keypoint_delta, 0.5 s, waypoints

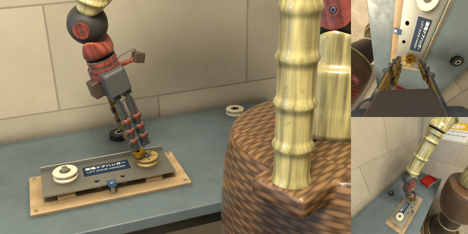R -122 444 938, 23 97 12, -55 2 83, 50. Camera 557, -2 39 92, 100 5 0

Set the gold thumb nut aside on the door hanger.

R508531506495501507504500493
